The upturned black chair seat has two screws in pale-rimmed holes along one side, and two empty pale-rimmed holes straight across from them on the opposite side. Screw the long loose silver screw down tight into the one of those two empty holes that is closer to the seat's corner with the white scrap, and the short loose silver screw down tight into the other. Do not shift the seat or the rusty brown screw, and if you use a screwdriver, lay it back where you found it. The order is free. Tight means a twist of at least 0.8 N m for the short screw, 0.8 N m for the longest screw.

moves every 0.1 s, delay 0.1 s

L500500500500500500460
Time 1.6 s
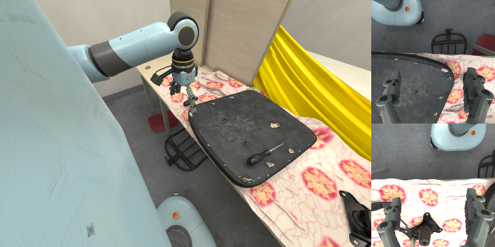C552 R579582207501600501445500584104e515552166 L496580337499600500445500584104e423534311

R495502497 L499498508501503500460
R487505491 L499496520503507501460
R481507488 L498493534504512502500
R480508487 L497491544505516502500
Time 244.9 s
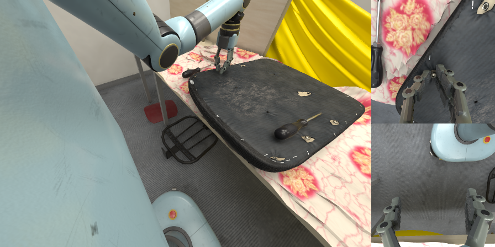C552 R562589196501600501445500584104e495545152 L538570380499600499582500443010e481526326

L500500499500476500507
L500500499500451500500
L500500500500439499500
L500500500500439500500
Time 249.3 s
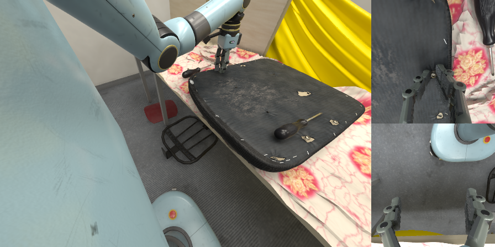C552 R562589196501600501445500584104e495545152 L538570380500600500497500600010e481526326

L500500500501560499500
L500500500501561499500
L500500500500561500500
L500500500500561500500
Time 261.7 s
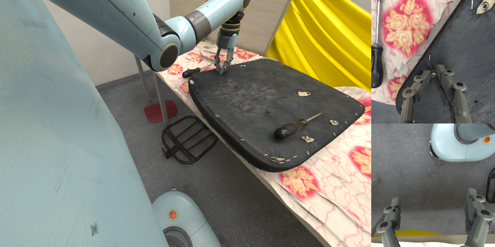C552 R562589196501600501445500584104e495545152 L538570380499600499582500442010e481526326

L500500499500496500507
L500500499500475500500
L500500500500453500500
L500500500500442500500
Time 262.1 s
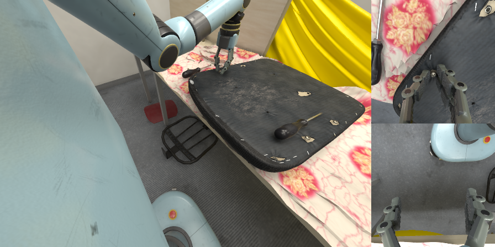C552 R562589196501600501445500584104e495545152 L538570380500600499589500455017e481526326

L500500500500439500500
L500500500500439499500
L500500500500440499500
L500500500499440500500
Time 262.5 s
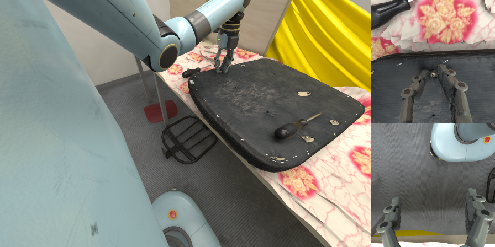C552 R562589196501600501445500584104e495545152 L538569380500600500587500549017e481527326

L500500499499439500500
L500500499499439500500
L500500500500439500500
L500500500500439500500
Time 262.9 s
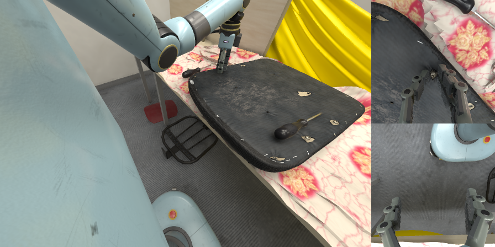C552 R562589196501600501445500584104e495545152 L538569380500600500516500599017e481526326

L500500500500440499500
L500500500500440499500
L499500500499439500500
L500501500499439500500
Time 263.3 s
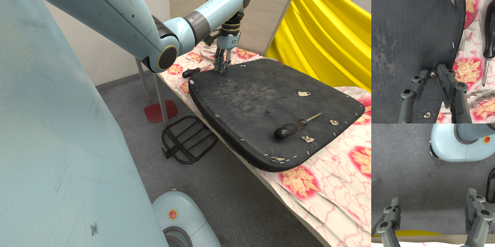C552 R562589196501600501445500584104e495545152 L538569380500600501434500575017e481527326

L500500500500440500500
L500500499500440499500
L500500499500439499500
L500500500499439499500
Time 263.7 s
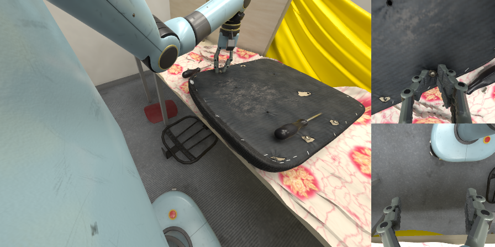C552 R562589196501600501445500584104e495545152 L538569380500600501400500507017e481527326

L500501500499439500500
L500500500500440500500
L501500499500440500500
L501500500500439499500
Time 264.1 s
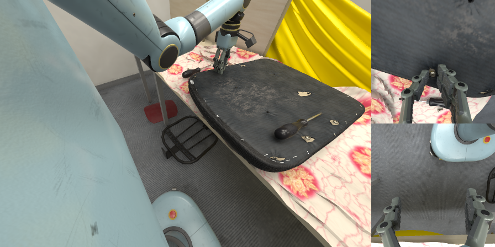C552 R562589196501600501445500584104e495545152 L538569380499600500440500420017e481526326

L500500500500439499500
L499500500500439500500
L500500500500448500492
L500500500500489500500
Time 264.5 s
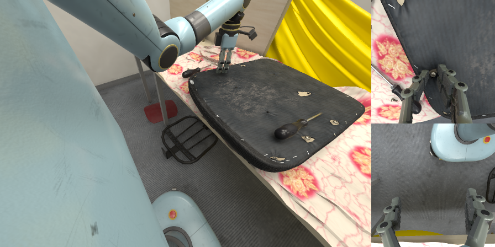C552 R562589196501600501445500584104e495545152 L538569380499600500515500401017e481526326

L500500500500533500500
L500500499500556500500
L500500499500561500500
L500500499500561500497
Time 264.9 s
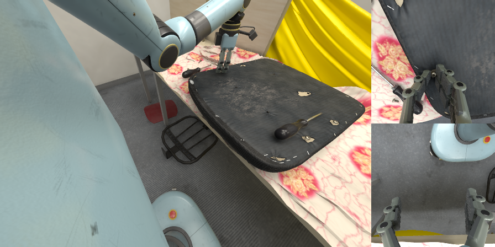C552 R562589196501600501445500584104e495545152 L538570380500600500479500402010e481526326

L500500499500561500500
L499500499501561500500
L499500499501561500500
L499500500500560501500
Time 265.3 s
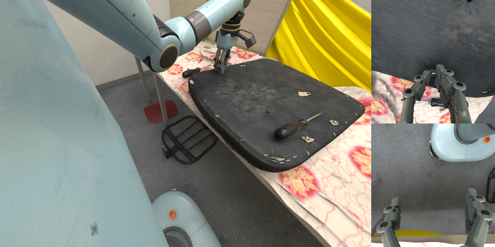C552 R562589196501600501445500584104e495545152 L538569380500600501410501455009e481527326

L499500500500560501500
L499503500500561501504
L499502500500547500500
L499502500500523500500
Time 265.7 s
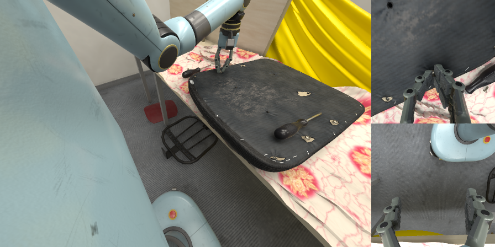C552 R562589196501600501445500584104e495545152 L538569380500600500408500540007e481526326

hold
hold
L500500500500500500500
hold
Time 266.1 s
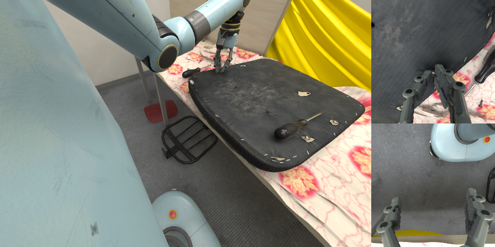C552 R562589196501600501445500584104e495545152 L538569380501600500414500550007e481527326

hold
hold
hold
L500488500500499500516
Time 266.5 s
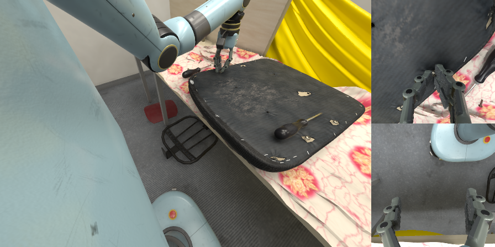C552 R562589196501600501445500584104e495545152 L538569380501600500414500550007e481527326

L499478501500495500500
L497481503500479500500
L494493505500462501500
L491500510500453501500
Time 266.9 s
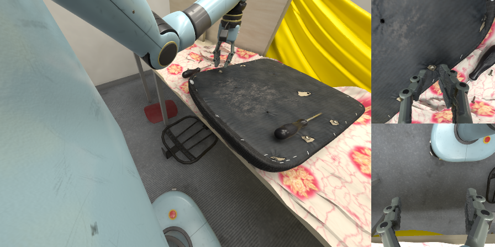C552 R562589196501600501445500584104e495545152 L537563381500600501405500531024e480525328

L486501514499451501500
L482500518499451501500
L479500520500452501500
L477500522500452502500
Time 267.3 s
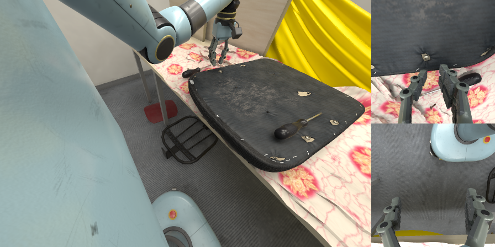C552 R562589196501600501445500584104e495545152 L531563387498600499408498461024e477522332

L475500524500452502500
L475500525500452501500
L475500524501451501500
L476500522501451501500
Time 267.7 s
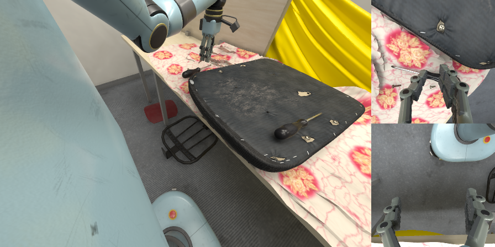C552 R562589196501600501445500584104e495545152 L522563396497600497448496415024e474518337

L477501521500452501500
L478503520500452502500
L480508518501452502500
L481521517502452502500
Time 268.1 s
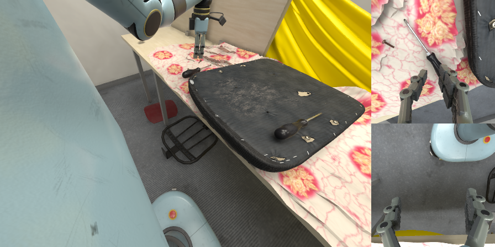C552 R562589196501600501445500584104e495545152 L511564406497600495526496404024e471512342

L481532516502455502500
L485530512501465502500
L490520507501477501500
L496509503502489500500
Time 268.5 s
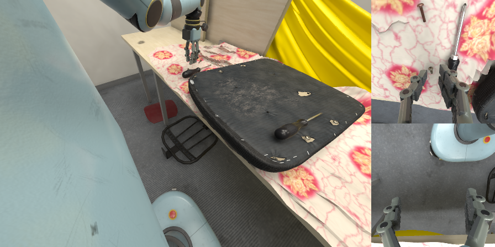C552 R562589196501600501445500584104e495545152 L504576412497600494575499434024e473508344

hold
L500500500
L500500500500500501500
hold
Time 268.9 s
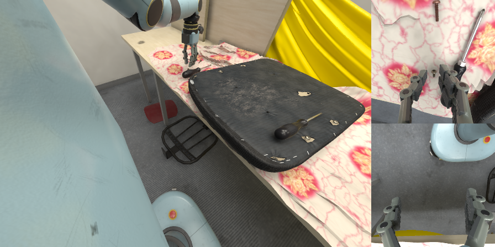C552 R562589196501600501445500584104e495545152 L504578413497600496579500439024e473509343

hold
L500504499500499500500
L501509499
L502511499500498500500
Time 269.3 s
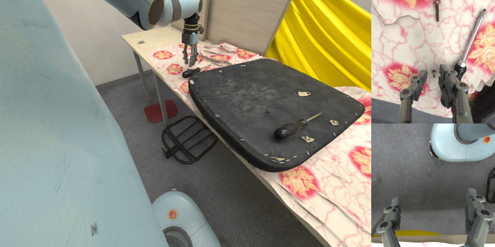C552 R562589196501600501445500584104e495545152 L504579413497600495580500440024e474508343

L502509499
L501505500
hold
hold
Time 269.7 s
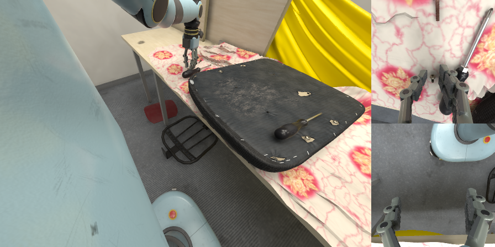C552 R562589196501600501445500584104e495545152 L504582412497600495581500441024e476507344

hold
L500500500500499500500
L500502500
L500503500
L500503500
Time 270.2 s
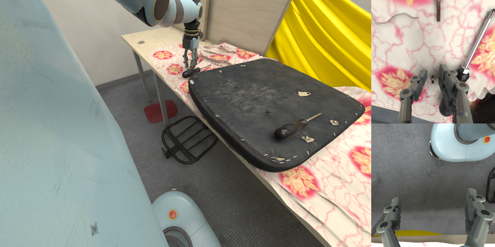C552 R562589196501600501445500584104e495545152 L504583413497600495581500441024e477506344

L499503500501500500500
L500502500
L499503500
L500500500
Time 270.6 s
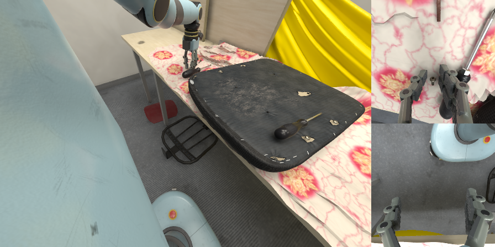C552 R562589196501600501445500584104e495545152 L504584413497600496581500441024e476507344

hold
hold
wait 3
L499499500
L499499500500500500486
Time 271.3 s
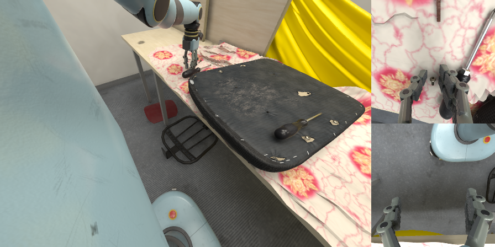C552 R562589196501600501445500584104e495545152 L504584413497600496581500441024e476507343

hold
hold
hold
hold
